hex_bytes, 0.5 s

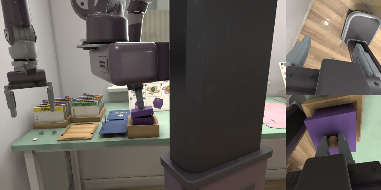R -16 245 834, 15 98 -14, -3 15 99, 22. L -347 169 561, 0 100 0, 90 0 44, 94. Base. Camera 375, -1 23 97, 100 3 0

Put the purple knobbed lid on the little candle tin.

7CA7C88956329C8803D9F800800800800800800000800800800
